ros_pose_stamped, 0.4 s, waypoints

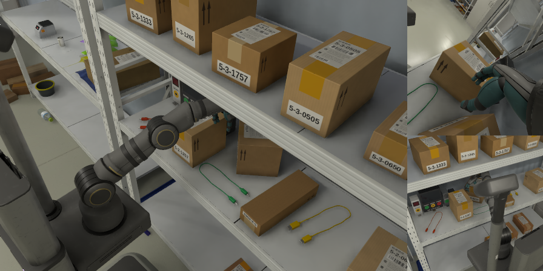R 554 -86 193, -4 1 -100, 10 99 0, 50, tips 13 8 104, 20 71 105, 5 71 105. Base. Camera -230 -736 1029, 55 52 -66, 69 -73 0
pose: {position: {x: 0.5541, y: -0.0864, z: 0.1928}, orientation: {x: -0.050, y: -0.999, z: -0.002, w: 0.020}}
gripper: {position: 0.0502}
thumb: {thumb_x: 0.0127, thumb_y: 0.0079, thumb_z: 0.1043}
index: {index_x: 0.0198, index_y: 0.0707, index_z: 0.1054}
middle: {middle_x: 0.0052, middle_y: 0.0708, middle_z: 0.1051}
base: {forward: 0.0000, left: 0.0000, turn_left: 0.000}

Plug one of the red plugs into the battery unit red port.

pose: {position: {x: 0.5545, y: -0.0863, z: 0.1925}, orientation: {x: -0.050, y: -0.999, z: -0.002, w: 0.020}}
gripper: {position: 0.0505}
thumb: {thumb_x: 0.0128, thumb_y: 0.0075, thumb_z: 0.1047}
index: {index_x: 0.0198, index_y: 0.0711, index_z: 0.1054}
middle: {middle_x: 0.0052, middle_y: 0.0710, middle_z: 0.1051}
base: {forward: 0.0622, left: 0.0829, turn_left: -0.069}
